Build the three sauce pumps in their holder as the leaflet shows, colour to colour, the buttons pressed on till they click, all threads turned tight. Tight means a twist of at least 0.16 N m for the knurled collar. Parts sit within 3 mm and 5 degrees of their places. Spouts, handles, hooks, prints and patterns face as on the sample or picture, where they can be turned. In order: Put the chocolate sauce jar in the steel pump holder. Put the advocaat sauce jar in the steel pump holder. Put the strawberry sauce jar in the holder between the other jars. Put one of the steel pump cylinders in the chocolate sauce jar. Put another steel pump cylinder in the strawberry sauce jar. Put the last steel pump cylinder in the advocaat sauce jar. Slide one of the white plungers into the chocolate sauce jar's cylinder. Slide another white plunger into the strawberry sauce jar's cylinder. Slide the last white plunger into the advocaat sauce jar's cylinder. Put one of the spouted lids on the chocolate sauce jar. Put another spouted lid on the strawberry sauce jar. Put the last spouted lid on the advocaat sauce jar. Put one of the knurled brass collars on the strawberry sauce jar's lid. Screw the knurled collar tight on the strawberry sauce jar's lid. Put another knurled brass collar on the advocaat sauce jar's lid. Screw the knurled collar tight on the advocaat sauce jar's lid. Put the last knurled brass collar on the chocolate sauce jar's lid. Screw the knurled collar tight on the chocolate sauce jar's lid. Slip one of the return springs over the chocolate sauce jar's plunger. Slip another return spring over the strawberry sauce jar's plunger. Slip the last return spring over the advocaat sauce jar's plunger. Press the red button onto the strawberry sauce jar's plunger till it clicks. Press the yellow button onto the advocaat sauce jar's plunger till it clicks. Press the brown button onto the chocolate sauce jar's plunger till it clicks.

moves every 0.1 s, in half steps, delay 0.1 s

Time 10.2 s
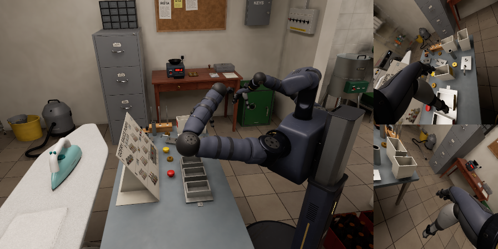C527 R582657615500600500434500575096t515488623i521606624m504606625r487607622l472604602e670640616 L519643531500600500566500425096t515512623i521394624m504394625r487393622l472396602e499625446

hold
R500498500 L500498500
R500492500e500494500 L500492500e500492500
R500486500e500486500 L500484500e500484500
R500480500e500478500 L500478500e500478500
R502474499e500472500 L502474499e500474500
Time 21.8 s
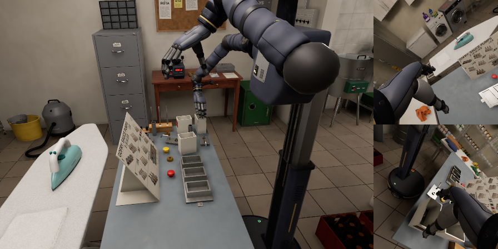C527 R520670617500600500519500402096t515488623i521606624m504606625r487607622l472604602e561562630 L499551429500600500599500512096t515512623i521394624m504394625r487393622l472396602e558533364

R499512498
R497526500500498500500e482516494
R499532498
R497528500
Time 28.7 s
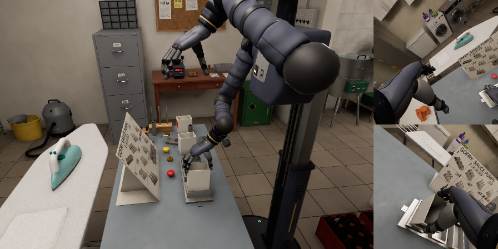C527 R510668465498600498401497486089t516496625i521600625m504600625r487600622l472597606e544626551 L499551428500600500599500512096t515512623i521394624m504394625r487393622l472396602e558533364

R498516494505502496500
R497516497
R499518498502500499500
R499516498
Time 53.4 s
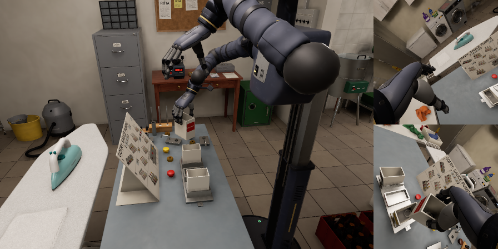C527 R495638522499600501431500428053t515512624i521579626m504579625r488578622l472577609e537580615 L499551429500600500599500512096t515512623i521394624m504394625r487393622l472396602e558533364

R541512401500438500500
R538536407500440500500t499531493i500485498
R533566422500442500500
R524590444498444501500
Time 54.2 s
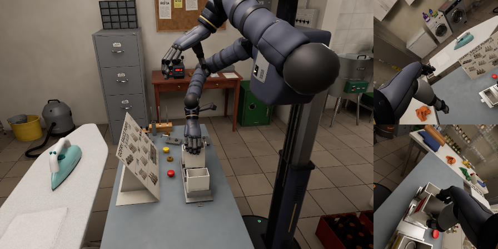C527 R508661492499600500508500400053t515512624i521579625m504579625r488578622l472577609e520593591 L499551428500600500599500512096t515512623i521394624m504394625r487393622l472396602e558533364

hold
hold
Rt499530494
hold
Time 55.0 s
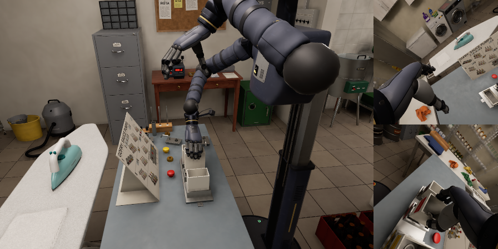C527 R508666492496600494515495401053t515512624i521579625m504579625r488578622l472577609e521594591 L499552428500600500599500512096t515512623i521394624m504394625r487393622l472396602e558533364

R503508510489496506500
R503510507493500503500
R503510503
R501508502498500501500
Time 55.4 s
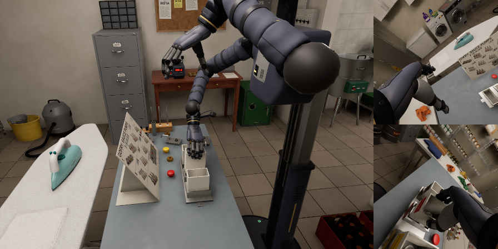C527 R509668494492599487517488402053t515512624i521579625m504579625r488578622l472577609e524594595 L499551429500600500599500512096t515512623i521394624m504394625r487393622l472396602e558533364

R504508502
R505504503503500497500
R503504500507500497500
R498506494512500496500
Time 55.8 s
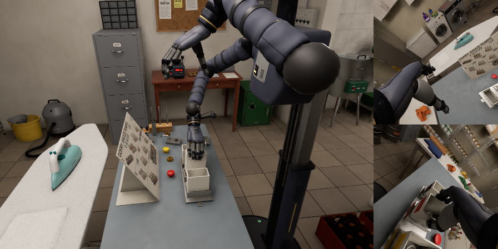C527 R509669494493599488517489402053t515512624i521579625m504579625r488578622l472577609e525595595 L499551429500600500599500512096t515512623i521394624m504394625r487393622l472396602e558533364

R497510490513500494500
R494510489515500493500
R495512491513500494500
R497516493507500497500
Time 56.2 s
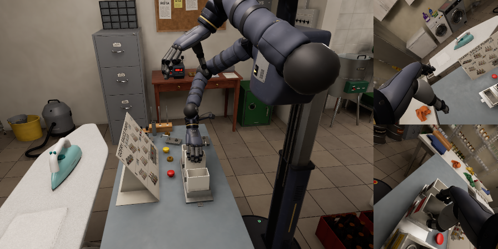C527 R508671492497600497517498401053t515512624i521579625m504579625r488578622l472577609e521596590 L499551428500600500599500512096t515512623i521394624m504394625r487393622l472396602e558533364

R496518495503500497500
R497518497
R499516498
R502514499
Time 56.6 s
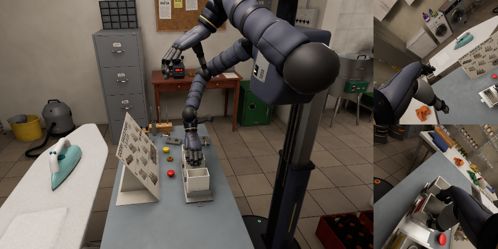C527 R507676491499600500517500401053t515512624i521579625m504579625r488578622l472577609e520597586 L499551429500600500599500512096t515512623i521394624m504394625r487393622l472396602e558533364

R502510499
R499504498
R500500500
R500500500
hold
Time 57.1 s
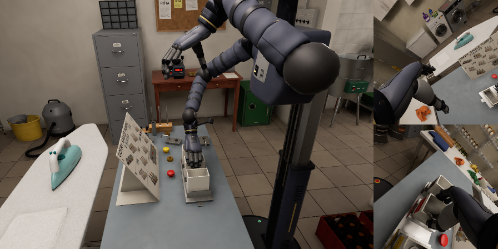C527 R508678491499600500517500401053t515512624i521579625m504579625r488578622l472577609e521599585 L499551429500600500599500512096t515512623i521394624m504394625r487393622l472396602e558533364

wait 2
Rt499515498i500493499m500496499r500498500l500499500
Rt501500500i500499500m500499500r500499500l501500500
Rt500499500i500502500m500502500r500502500l500502500
Rt500498500i500503500m500503500r500503500l500503500
Rt499497500i500504500m500504500r500505500l500504500
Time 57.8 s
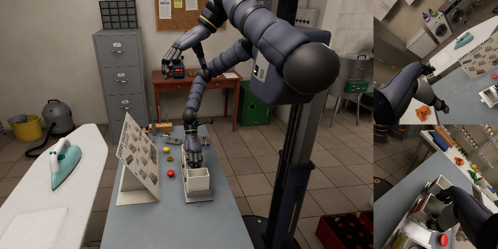C527 R508678491499600500517500401057t516509624i521581625m504580625r488580622l472579609e521599585 L499551429500600500599500512096t515512623i521394624m504394625r487393622l472396602e558533364

Rt499493500i500507500m500507500r500508500l500510500
Ri500508500m500508500r500509500l500510500
hold
Rt500499500l500503499
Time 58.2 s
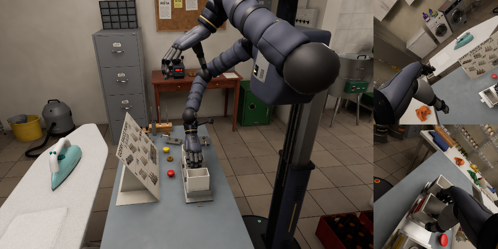C527 R508678491499600500517500401071t515503624i521589625m504588625r488589622l472590609e521599585 L499551429500600500599500512096t515512623i521394624m504394625r487393622l472396602e558533364

Rl500502499
Rt500501500
hold
Rl500499500
hold
Rl501499501
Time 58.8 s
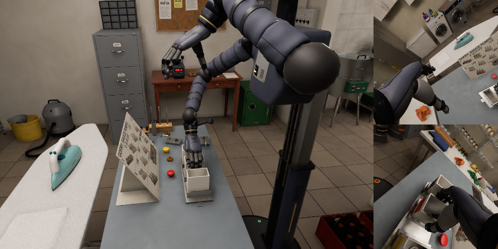C527 R508678491499600500517500401072t515503624i521590625m504590625r488590622l472592608e521599585 L499551429500600500599500512096t515512623i521394624m504394625r487393622l472396602e558533364

R500496500l501499501
R500490500
R500476500l500501500
R500458500
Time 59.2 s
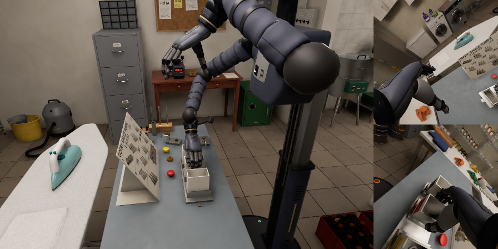C527 R508676491499600500517500401072t515503624i521590625m504590625r488590622l473591609e521598585 L499551429500600500599500512096t515512623i521394624m504394625r487393622l472396602e558533364

R501448502
R501452502
R500468500
R500486500
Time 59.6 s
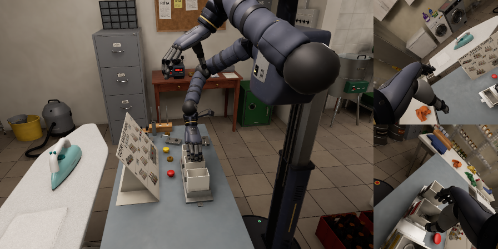C527 R508666491498600500517500401072t515503624i521590625m504590625r488590622l473591608e519594588 L499551429500600500599500512096t515512623i521394624m504394625r487393622l472396602e558533364

hold
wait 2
Ri499501500
Rt500497500i498505500m500489498r500493499l499500500
Rt500491500i496510500m501466482r500471490l502482502
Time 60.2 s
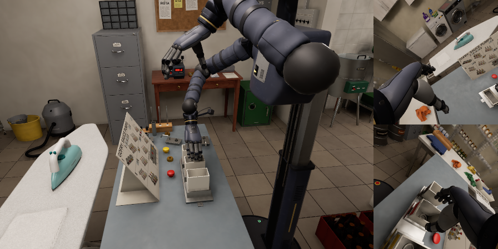C527 R508665491499600500517500401072t515503624i521590625m504590625r488590622l473591608e519594588 L499551429500600500599500512096t515512623i521394624m504394625r487393622l472396602e558533364

Rt500487499i495513499m501459463r502453467l506455490
Rt500488498i496510498m502469455r503460453l507449464
Rt500493499m501487469r502481458l502471453
Rl501494464
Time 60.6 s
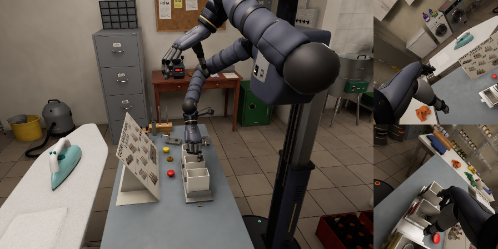C527 R508665491499600500517500401070t515491624i516604624m505547589r489543590l478545597e519594588 L499551429500600500599500512096t515512623i521394624m504394625r487393622l472396602e558533364

Rm500499496l500501486
Rr500501497
R499498508t500513502i500492502m500500499l500501498
R497492525t500517502i500488502
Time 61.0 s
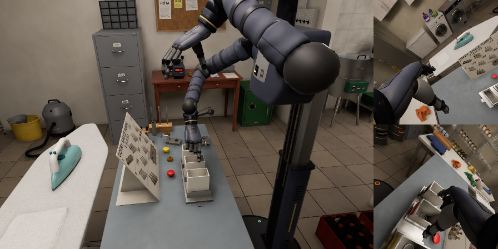C527 R508665491499600500517500401072t515488623i515606623m506543575r490540567l479538562e519594588 L499551429500600500599500512096t515512623i521394624m504394625r487393622l472396602e558533364

R496482552i500488501l500501498
R494472585t500510500i500488500e524456568
R493470609500502500500t500509500i500489500
R493472619t500511500i500488500
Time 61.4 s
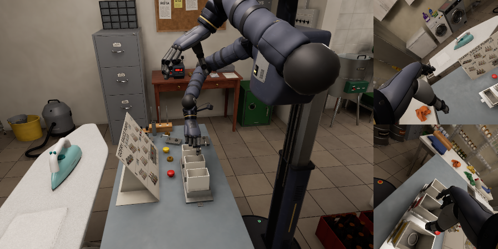C527 R507661502498600500516500401047t515505625i515591625m506543574r490541566l478539560e522588598 L499552428500600500599500512096t515512623i521394624m504394625r487393622l472396602e558533364

R493478622502502499500t500510500i500488500
R491486623500504497500t500500499i500497500
R491496623t501512498i501487498m500500498r500500498l501500498
R491506623500502500500t500502500i500497500m500501500r500499500l501500500
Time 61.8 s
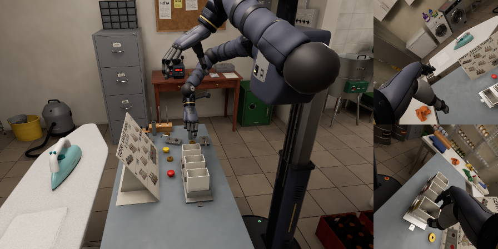C527 R505657529499600500514500401030t515516625i515578626m506543574r490541566l478539560e535577615 L499551429500600500599500512096t515512623i521394624m504394625r487393622l472396602e558533364

R489514624500502500500t500502500m500500501r500500501
R491522623502504499500m500500501r500500501l500500501
R491530620
R492538617500502500500e523486512
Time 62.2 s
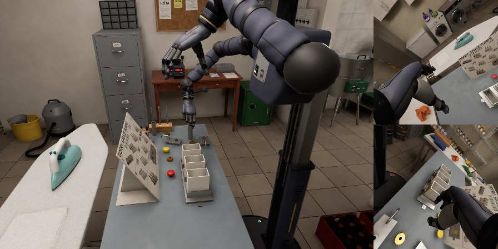C527 R503659556499600500512500401026t515519624i515574626m506543574r490540566l479539560e548570624 L499551429500600500599500512096t515512623i521394624m504394625r487393622l472396602e558533364

R492542614500502500500e513492507
R491546610
R492542589502502499500
R495528561
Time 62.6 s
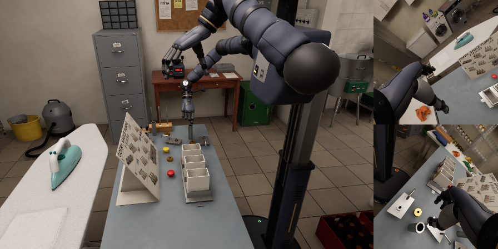C527 R501668581500600499510499400026t515518624i515575626m506543574r490540566l479539560e551569625 L499551429500600500599500512096t515512623i521394624m504394625r487393622l472396602e558533364

R498516532
R500506513
hold
hold
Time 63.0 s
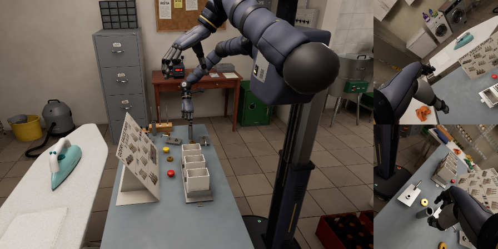C527 R501672590500600500509500400026t515518624i515575626m506543574r490540566l479539560e551571625 L499551429500600500599500512096t515512623i521394624m504394625r487393622l472396602e558533364

hold
R499510498
R499522498
R500526497
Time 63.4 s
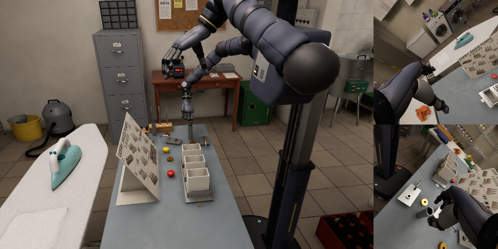C527 R501673589500600500509500400026t515518624i515575626m506543574r490540566l479539560e551572625 L499551429500600500599500512096t515512623i521394624m504394625r487393622l472396602e558533364

R502524499
R500518500
R500512500
hold
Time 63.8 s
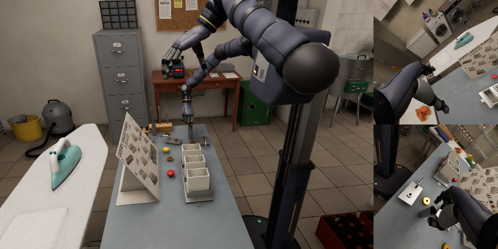C527 R501678589500600500509500400026t515518624i515575626m506543574r490540566l479539560e549575623 L499551429500600500599500512096t515512623i521394624m504394625r487393622l472396602e558533364

hold
hold
Rt500505500i500495500
hold
Rt500505500i500495500
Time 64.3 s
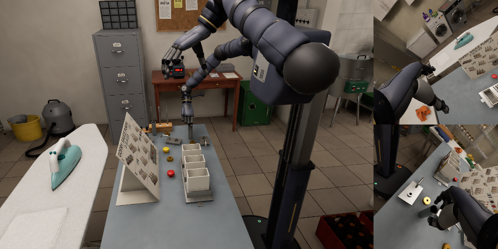C527 R501679589500600500509500400022t515521624i515572626m506543574r490540566l479539560e549576623 L499551429500600500599500512096t515512623i521394624m504394625r487393622l472396602e558533364

Rt500504500i500494500
Rt500504500
Rt500504500i500494500
Rt500504500i500494500
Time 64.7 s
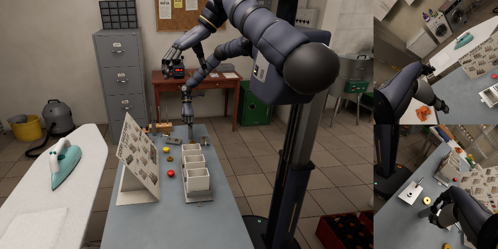C527 R501679589500600500509500400015t515526624i516567626m506543574r490540566l479539560e549576623 L499551429500600500599500512096t515512623i521394624m504394625r487393622l472396602e558533364

Ri500495499
Rt501511497i502488496m500500498r500500498l500500498
Rt502519494i503481493m500500497r500500497l501500497
R500498500t502522493i503480492m500500497r500500497
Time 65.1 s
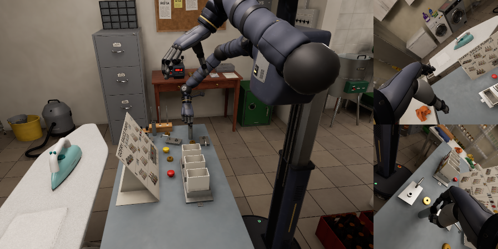C527 R501679589500600500509500400013t515526624i516564626m506543573r490540565l479539559e549576623 L499551429500600500599500512096t515512623i521394624m504394625r487393622l472396602e558533364

R500492500t502523493i503479492m500500497r500500497l501501497
R501478494t502522493m500500497r500500497
R501460489500504500500m500500497r500500497l500500498
R502444470500508500500m500500497r500500497l500500498
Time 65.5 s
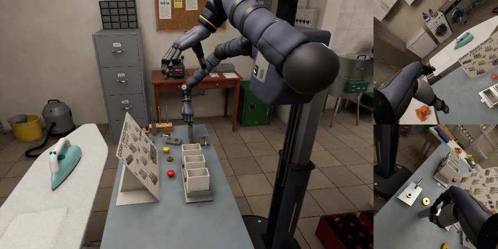C527 R501676589500600500509500400012t515527624i516563625m506544569r490540561l479540555e550574624 L499551429500600500599500512096t515512623i521394624m504394625r487393622l472396602e558533364

R503436446500510500500
R502434426498512501500m500500497r500501497l500501498
R502438416500514500500
R501442409500516500500m500500497l500501498
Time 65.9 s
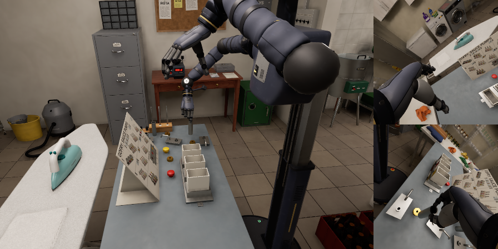C527 R501662576500600500501500400012t515527624i516564625m506544566r490541558l479540553e553567627 L499551429500600500599500512096t515512623i521394624m504394625r487393622l472396602e558533364

R503448408500516500500
R504452407500518500500m500501498r500501499l500501499e487492497
R505454404497518500500e479498494
R503456402497518500500
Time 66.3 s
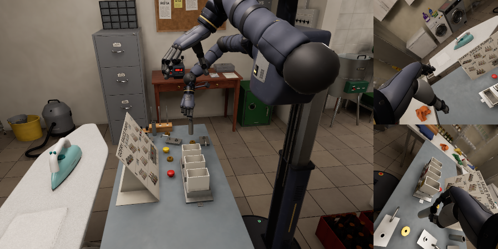C527 R502651556499600501488501401012t515527624i516564625m506544563r490541557l478541551e553564627 L499551429500600500599500512096t515512623i521394624m504394625r487393622l472396602e558533364

R503460402499518498500r499502499
R502462401500520500500
R502466401500520500500
R504468399500520500500
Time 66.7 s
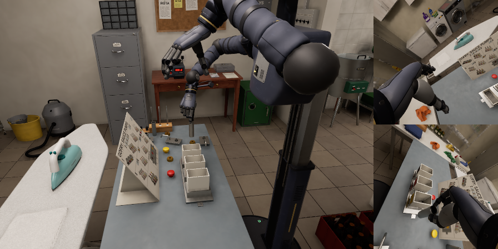C527 R502643535499600500475500403012t515527624i516564625m506545563r490543556l478542551e545567624 L499551429500600500599500512096t515512623i521394624m504394625r487393622l472396602e558533364

R504472399500520500500
R502478398500520500500
R504482397499520498500
R503484395497518500500
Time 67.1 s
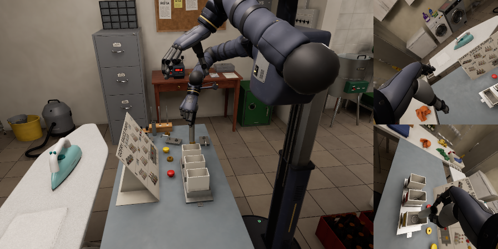C527 R503638512500600501461500408012t515527624i516564625m506545563r490543556l478542551e533577613 L499551429500600500599500512096t515512623i521394624m504394625r487393622l472396602e558533364

R506488395498518501500e440550410
R506492395500518500500
R503496395500516500500
R503504395500516500500
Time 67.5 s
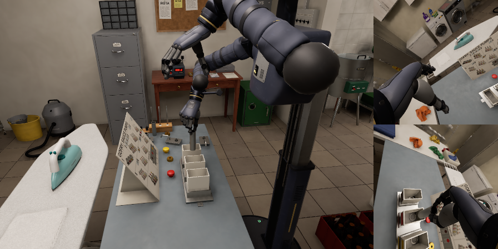C527 R504636489500600500450500414012t515527624i516564625m506545563r490543556l478542551e520589594 L499551429500600500599500512096t515512623i521394624m504394625r487393622l472396602e558533364

R504510397501514502500
R504522409501512502500
R505534429498510501500
R503536456498508501500
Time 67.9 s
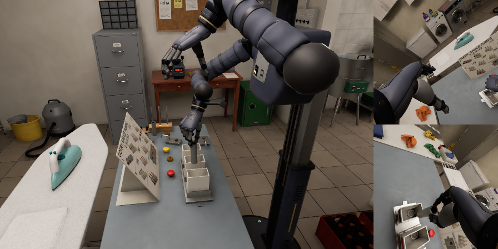C527 R504639468500600501441501419012t515527624i516564625m506545563r490543556l478542551e514598571 L499552428500600500599500512096t515512623i521394624m504394625r487393622l472396602e558533364

R502528483
R500514500
Re497496503
R501500502
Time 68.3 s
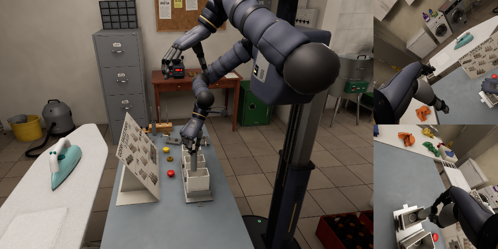C527 R504645465500600500439500421012t515527624i516564625m506545563r490543556l478542551e515602565 L499551429500600500599500512096t515512623i521394624m504394625r487393622l472396602e558533364

hold
hold
R500506500
R500516500
